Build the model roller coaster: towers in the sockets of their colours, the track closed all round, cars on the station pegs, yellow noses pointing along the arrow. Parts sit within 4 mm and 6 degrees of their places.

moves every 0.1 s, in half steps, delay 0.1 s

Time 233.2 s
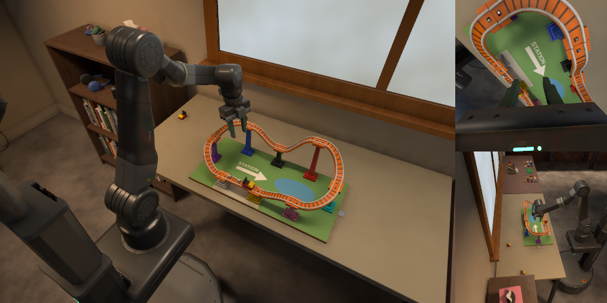C544 R507675457514598484582498557042e445570412

R494494606508536504500
R496500606508536504500
R499514603510536503500
R503532597510536503500
R508548593509534501500
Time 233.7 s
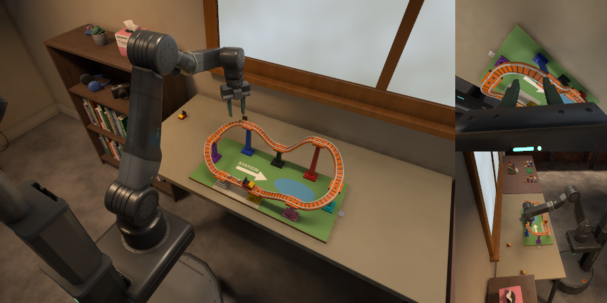C544 R506673486506599487597498526042e451579429

R512558587509534501500
R515562584509536501500
R518566581509536501500
R518568581509536501500
R518568579508534499500
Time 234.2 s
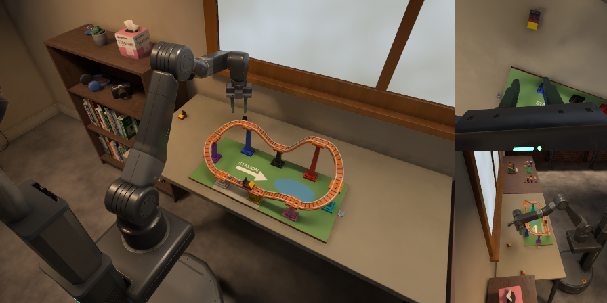C544 R509688511501600493600498492042e458595448

R519568576508532497500
R520566574506528498500
R519558563504518501500
R513548548504510499500
R508532527
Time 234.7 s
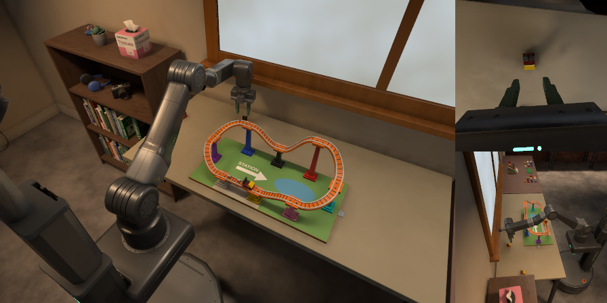C544 R515708534500600498593499463042e464617464

R503520509
R503508501
R499502498
hold
hold
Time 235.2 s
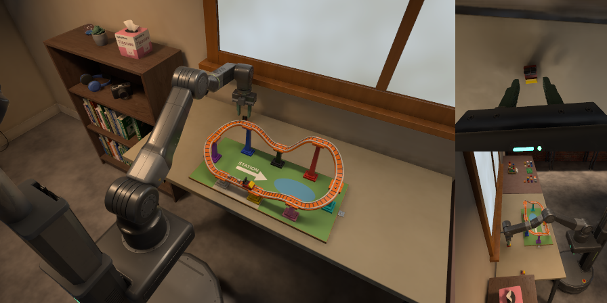C544 R516713538501600499592499461042e465623467

hold
hold
hold
R501498497
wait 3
R499504498501498502500
R497512499
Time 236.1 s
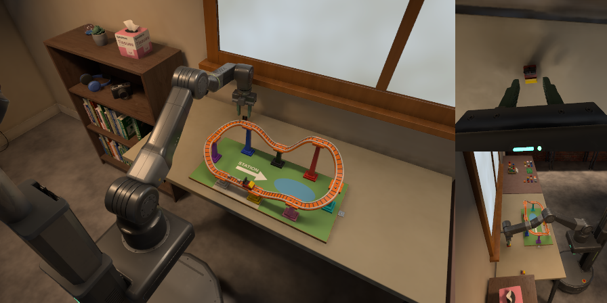C544 R516713538501600499592499461042e465623466

R497522499503498501500
R497532499
R499536498
R499534498
R499524498
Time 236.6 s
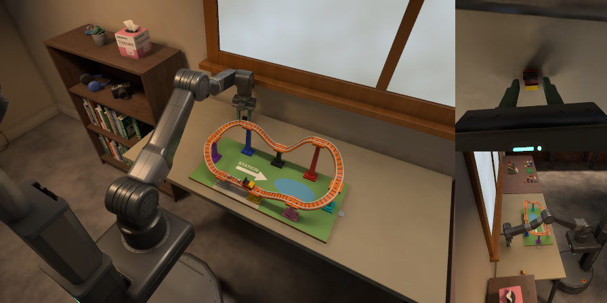C544 R516721538500600500593500462042e466626468

R499514498500500500460
R499506498500500500460
R499502498500500500460
R499500498
hold
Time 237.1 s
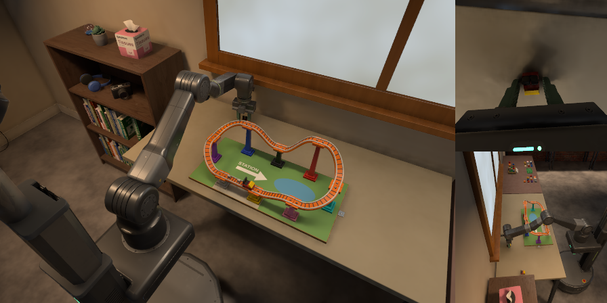C544 R516725538500600500593500462042e466628468

hold
hold
R499498498500500500468
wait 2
R499490498
R499480496
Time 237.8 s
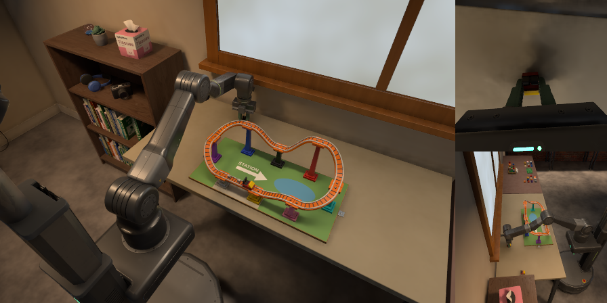C544 R516725538500600500593500462026e466629468

R497470491
R493464481500498500500
R487448464500492500500
R480430450500484500500
R476418440500476500500
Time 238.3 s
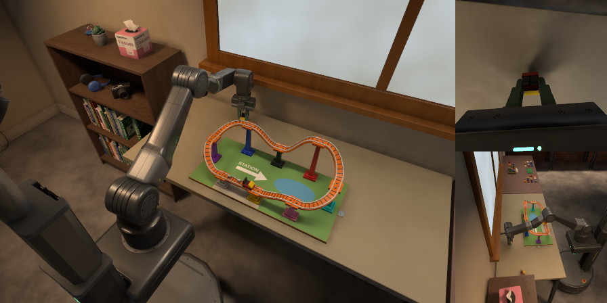C544 R515718535500600500593500464026e465620465

R476416439500470500500
R478416438500466500500
R479418435498466501500
R477418432498466501500
R479420429498466501500
